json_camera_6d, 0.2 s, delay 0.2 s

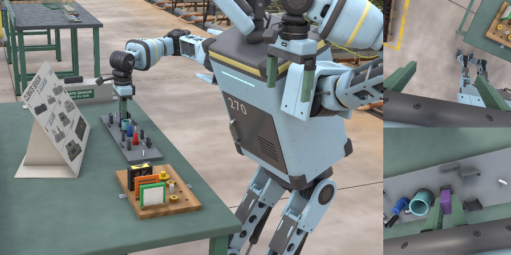R -260 -50 2004, -3 93 37, -36 -35 86, 16. L 221 -88 1216, -3 93 36, -51 -33 80, 110. Base. Camera 754, 4 -93 -36
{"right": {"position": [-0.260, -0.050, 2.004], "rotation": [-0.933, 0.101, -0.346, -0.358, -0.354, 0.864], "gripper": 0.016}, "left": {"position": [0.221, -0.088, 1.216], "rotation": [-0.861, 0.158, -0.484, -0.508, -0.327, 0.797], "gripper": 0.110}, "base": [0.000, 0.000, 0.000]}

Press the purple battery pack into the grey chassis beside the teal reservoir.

{"right": {"position": [-0.261, -0.037, 2.009], "rotation": [-0.933, 0.101, -0.345, -0.358, -0.354, 0.864], "gripper": 0.000}, "left": {"position": [0.221, -0.088, 1.215], "rotation": [-0.861, 0.158, -0.484, -0.508, -0.327, 0.797], "gripper": 0.110}, "base": [0.000, 0.000, 0.000]}
